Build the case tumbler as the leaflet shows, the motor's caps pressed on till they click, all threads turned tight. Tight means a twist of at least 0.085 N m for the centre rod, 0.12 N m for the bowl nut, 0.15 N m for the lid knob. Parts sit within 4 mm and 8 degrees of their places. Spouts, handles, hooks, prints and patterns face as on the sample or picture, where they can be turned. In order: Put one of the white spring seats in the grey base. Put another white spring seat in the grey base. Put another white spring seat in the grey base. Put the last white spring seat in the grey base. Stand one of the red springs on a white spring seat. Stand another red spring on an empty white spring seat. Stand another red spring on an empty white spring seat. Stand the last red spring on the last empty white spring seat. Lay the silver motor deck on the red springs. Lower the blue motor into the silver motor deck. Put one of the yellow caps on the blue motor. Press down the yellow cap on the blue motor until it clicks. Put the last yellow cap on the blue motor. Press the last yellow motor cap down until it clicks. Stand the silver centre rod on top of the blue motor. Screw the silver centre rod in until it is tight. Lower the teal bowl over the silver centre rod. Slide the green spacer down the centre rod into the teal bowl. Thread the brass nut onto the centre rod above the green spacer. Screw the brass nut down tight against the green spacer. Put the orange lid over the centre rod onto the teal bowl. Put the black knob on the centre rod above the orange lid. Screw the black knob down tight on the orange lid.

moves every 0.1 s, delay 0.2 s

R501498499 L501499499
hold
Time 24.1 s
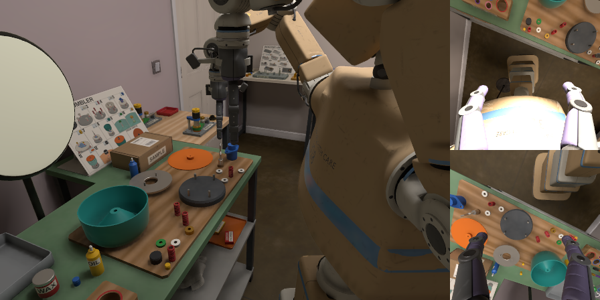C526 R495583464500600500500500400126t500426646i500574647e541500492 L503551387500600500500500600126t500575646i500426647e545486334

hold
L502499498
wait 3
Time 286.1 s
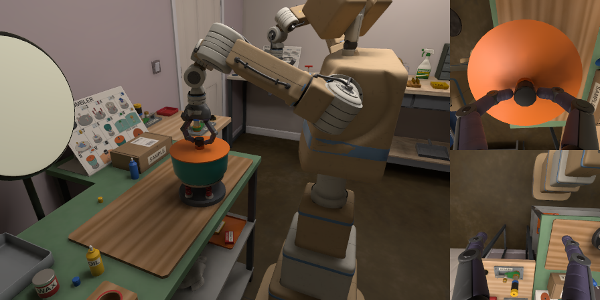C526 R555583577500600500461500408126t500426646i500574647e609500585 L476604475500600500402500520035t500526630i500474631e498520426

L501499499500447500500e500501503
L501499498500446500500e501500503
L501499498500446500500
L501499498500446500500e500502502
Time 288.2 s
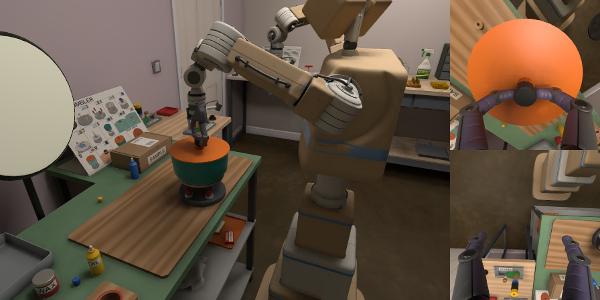C526 R555583577500600500461500408126t500426646i500574647e609500585 L476604475500600500526500403028t500523629i500478630e500517427

L501499498500556500500
L501499498500555500500e501500502
L501498498500555500500e498504501
L501499498500556500500
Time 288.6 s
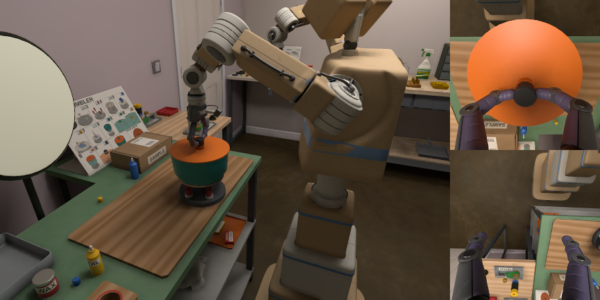C526 R555583577500600500461500408126t500426646i500574647e609500585 L476604475500600500446500416028t500523629i500478630e502514428

L501499498500556500500e500501502
L501498499501556500500
L501499499501555500500e500501502
L501499498500556500500e500503502
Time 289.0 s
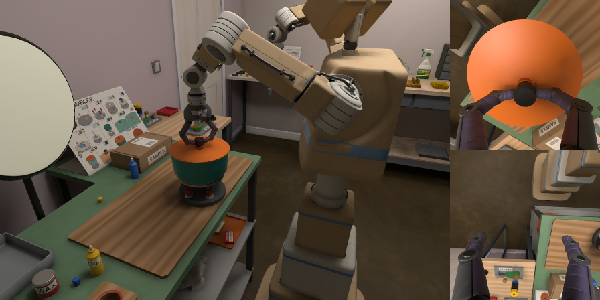C526 R555583577500600500461500408126t500426646i500574647e609499585 L476604475500600500401500483028t500523629i500478630e502514428

L501499498500556500500e499504502
L501499499500555500500e500502502
L501499499500556500500e500502502
L501499498500556501500
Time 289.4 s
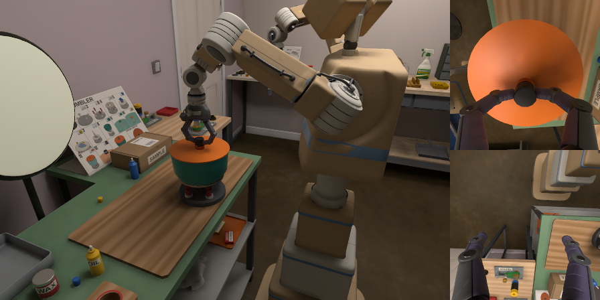C526 R555583577500600500461500408126t500426646i500574647e609500585 L476604475500600500421500561028t500523629i500478630e502515428

L501499498501555500500e500501501
L501499499500554500500e498504501
L501499499500555500500e499503502
L501499499500557500500e500502502
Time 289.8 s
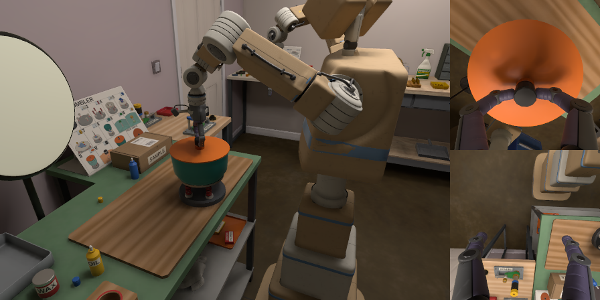C526 R555583577500600500461500408126t500426646i500574647e609500585 L476604475500600500492500600028t500523629i500478630e502515428

L501499498500556500500
L501499498500555500500e502499502
L501499498500555500500
L501499499500555500500
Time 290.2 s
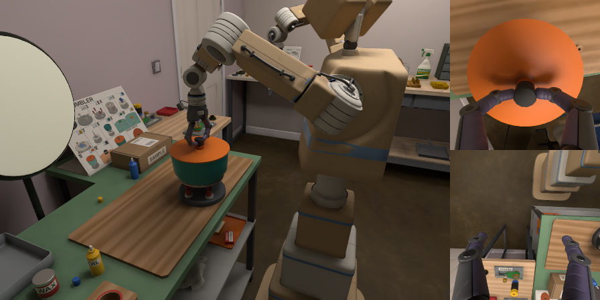C526 R555583577500600500461500408126t500426646i500574647e609500585 L476604475500600500569500572028t500523629i500478630e502514428

L502499498500552500500
L501499498500532500500
hold
hold
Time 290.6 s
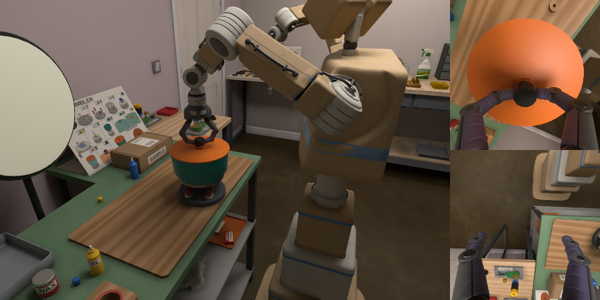C526 R555583577500600500461500408126t500426646i500574647e609500585 L476604475500600500600500504028t500523629i500478630e505511429

L501499498501500500500
hold
hold
Lt500497499i500507497
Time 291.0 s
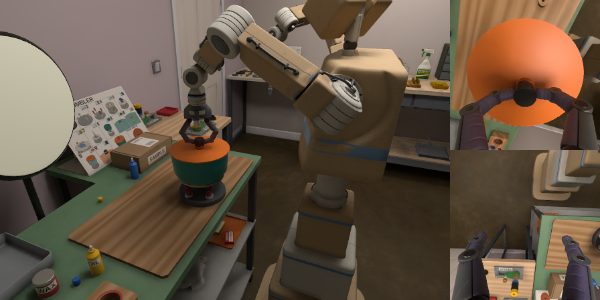C526 R555583577500600500461500408126t500426646i500574647e609500585 L476604475500600500600500500028t500523629i500478630e504511429

Lt500499500i500502500
Lt500501500i500499500
L501499499500497500500t500503500i500497500
L501499499500478500500
L501499498500457500500
L501499498500447500500
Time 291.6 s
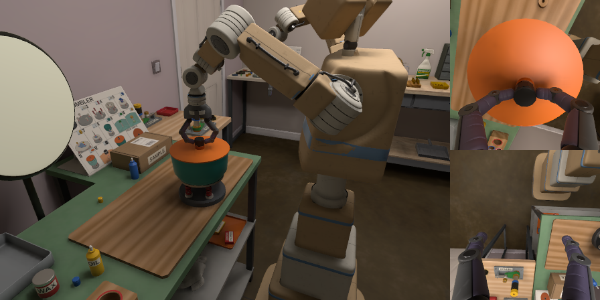C526 R555583577500600500461500408126t500426646i500574647e609500585 L476604475500600500600500506032t500525629i500476630e504512429

L501499498500446500500i500499500
L501498499500445500500
L501498498500445500500
L501499498500445500500
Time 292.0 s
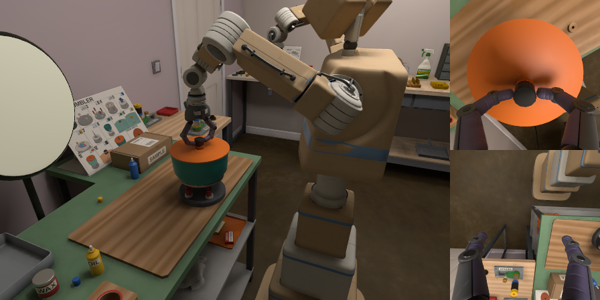C526 R555583577500600500461500408126t500426646i500574647e609500585 L476604475500600500567500574035t500526629i500475630e501516427

L501499498500446500500
L501499499500445500500
L501499498500445500500t500500501e499504503
L501499498500444500500e502498504
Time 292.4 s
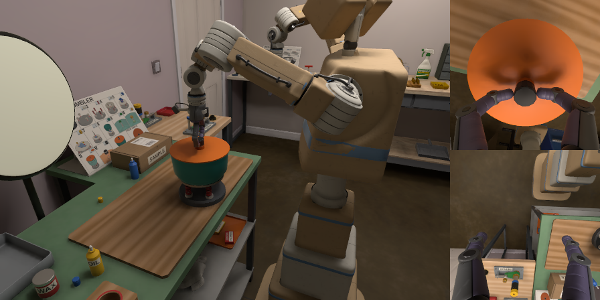C526 R555583577500600500461500408126t500426646i500574647e609500585 L476604475500600500491500600035t500526629i500474630e498520426

L501498499500446500500
L501499498500446500500e500502504
L501500498500445500500e501500503
L501499499500445500500
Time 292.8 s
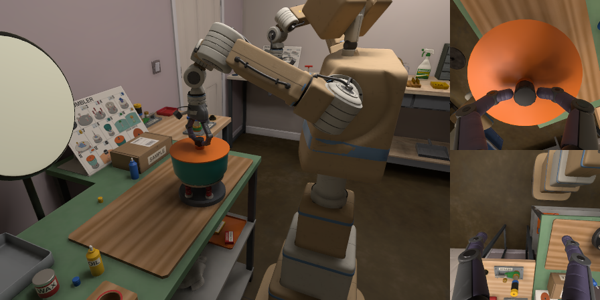C526 R555583577500600500461500408126t500426646i500574647e609500585 L476604475500600500421500561035t500526630i500474630e498520426

L501499498500445500500e500502503
L501498498500446500500e502498503
L501498498500445500500e501500503
L501499498500446500500e500502502
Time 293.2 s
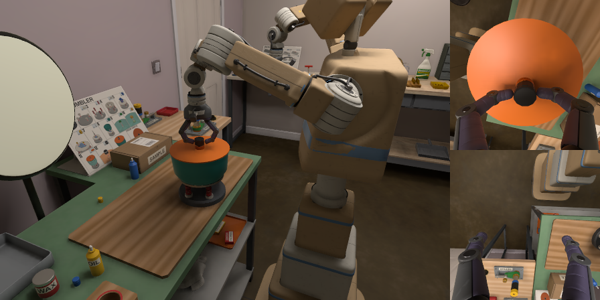C526 R555583577500600500461500408126t500426646i500574647e609500585 L476604475500600500401500483035t500526630i500474630e498520427

L501499498500445500500e500502502
L501499499500445500500e501501502
L501499499500444500500e501500502
L501498498500446500500e501500503
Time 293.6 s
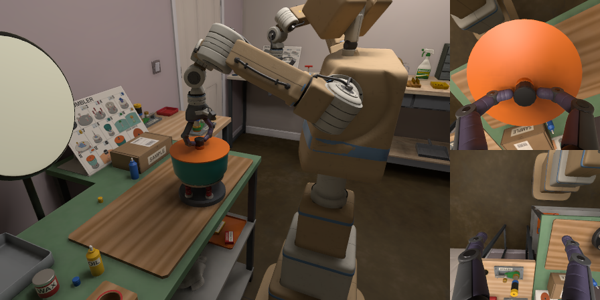C526 R555583577500600500461500408126t500426646i500574647e609500585 L476604475500600500445500416035t500526630i500474630e498520427

L501498498500445500500e500501501
L501499498500444500500e500502501
L501499498501445500500e500501501
L501499498500445500500
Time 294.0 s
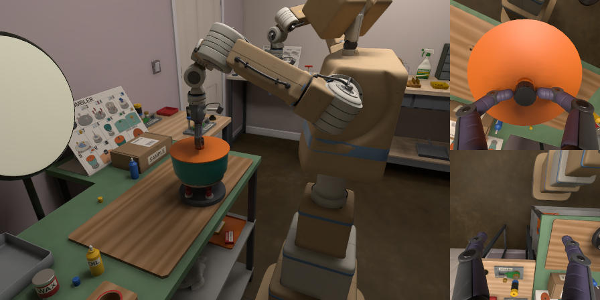C526 R555583577500600500461500408126t500426646i500574647e609500585 L476604475500600500523500403035t500526630i500474630e499520427

L501499498500448500500t500495500i500505500e498506502
L501499499500467500500
Li500505500
Lt500501499i500501499
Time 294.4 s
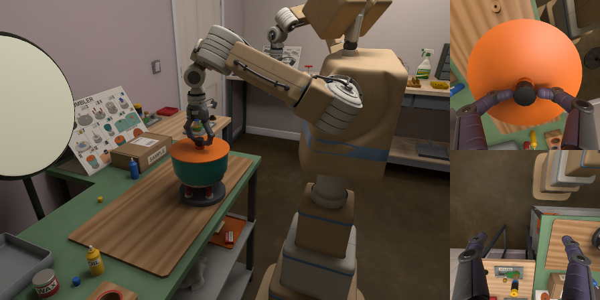C526 R555583577500600500461500408126t500426646i500574647e609500585 L476604475500600500584500446031t500524630i500476630e498521427

Lt500499498i500504498
Lt500497498i500507497
L501499498500504501500t500495498i500508497
L502499498500523501500t500494498i500508497
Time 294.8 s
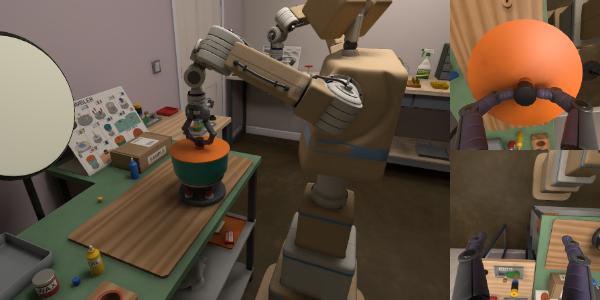C526 R555583577500600500461500408126t500426646i500574647e609500585 L476604475500600500586500449029t500524630i500478630e498521427

L502499498500544500500
L501499498500553500500i500508497
L501499498500555500500e506490504
L501499498500555500500
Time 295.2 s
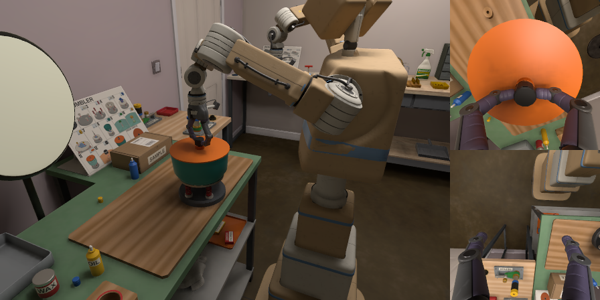C526 R555583577500600500461500408126t500426646i500574647e609500585 L476604475500600500548500412028t500523630i500478630e499519427

L501499498500554500500
L501499498500555499500
L501499498500554500500e502499503
L501499499500554500500
